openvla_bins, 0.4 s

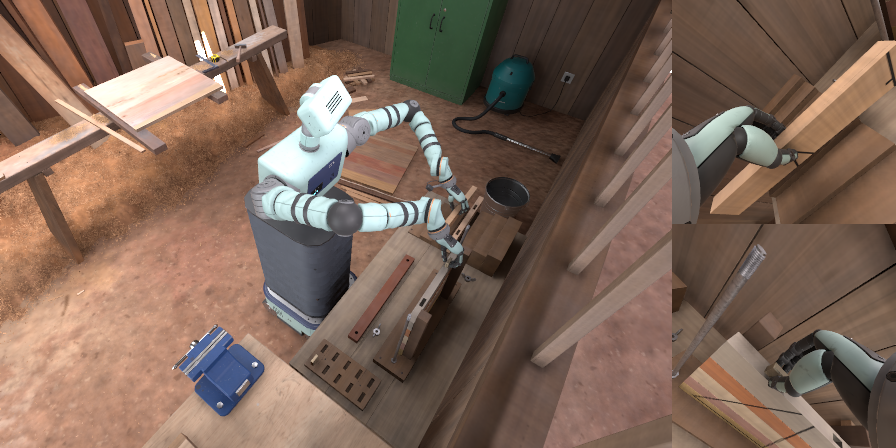R 361 118 1178, 2 70 71, 80 42 -43, 11, tips 12 27 105, 18 51 105, 4 51 107. L 490 -58 1516, 9 69 72, -80 -38 47, 17, tips 12 -33 104, 18 -62 105, 3 -63 105. Base. Camera 1286, 0 -64 -77

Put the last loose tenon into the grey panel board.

108 122 104 130 128 128 69 128 124 128 128 132 128 128 131 128 115 121 62 128 128 128 7 128 128 128 128 128 128 128 128 128 128 128 128
